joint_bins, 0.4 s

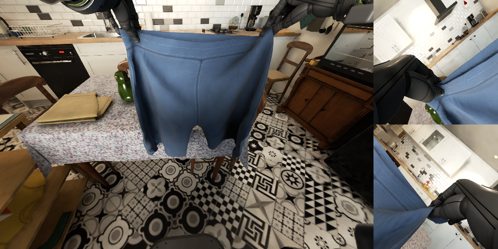R joints 101 69 -51 115 -95 63 -158, 487 -231 345, 59 24 -77, 66 41 63, 0, tips 12 38 105, 19 45 106, 2 43 107, -11 38 102, -23 40 91. L joints 144 41 -98 115 74 -70 76, 489 78 345, 52 -14 -84, -84 8 -54, 0, tips 13 -33 104, 18 -41 105, 3 -43 106, -11 -38 102, -23 -40 92. Torso joints 514. Base. Head -5 43. Camera 135 -8 390, 73 -6 -68, -8 -100 0

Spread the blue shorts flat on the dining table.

107 141 117 164 90 120 163 0 128 128 128 128 128 128 128 128 128 128 128 128 128 128 128 118 139 114 152 118 128 136 0 128 128 128 128 128 128 128 128 128 128 128 128 128 128 128 129 128 128 128 128 128
